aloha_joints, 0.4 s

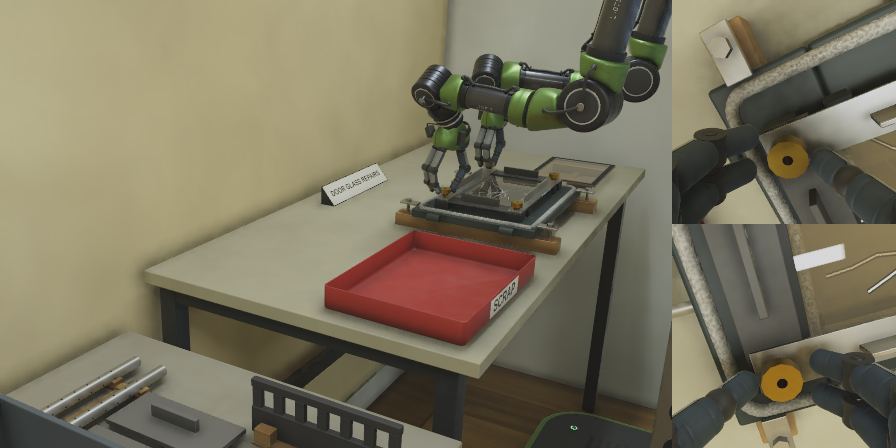R joints -17 3 93 -33 -109 -72, 456 -152 100, 1 9 -100, 15 98 9, 32, tips 0 -25 146, 12 24 146, -12 24 146. L joints -5 3 93 33 -109 72, 455 144 101, 5 8 -100, -50 -86 -10, 32, tips 0 25 145, 12 -24 147, -12 -24 146. Torso joints 815. Base. Camera -195 1729 578, 48 -81 -32, -86 -51 2
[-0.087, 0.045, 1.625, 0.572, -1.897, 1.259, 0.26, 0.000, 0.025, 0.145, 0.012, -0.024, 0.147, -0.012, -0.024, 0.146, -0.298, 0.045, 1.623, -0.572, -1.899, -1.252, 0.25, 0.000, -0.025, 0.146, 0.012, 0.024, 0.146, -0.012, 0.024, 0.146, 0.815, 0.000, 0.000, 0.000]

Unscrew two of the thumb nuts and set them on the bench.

[-0.043, 0.067, 1.574, 0.654, -1.922, 1.242, 0.12, 0.000, 0.017, 0.146, 0.012, -0.015, 0.147, -0.012, -0.015, 0.146, -0.342, 0.065, 1.571, -0.657, -1.922, -1.233, 0.14, 0.000, -0.017, 0.146, 0.012, 0.017, 0.146, -0.012, 0.017, 0.146, 0.815, 0.000, 0.000, 0.000]
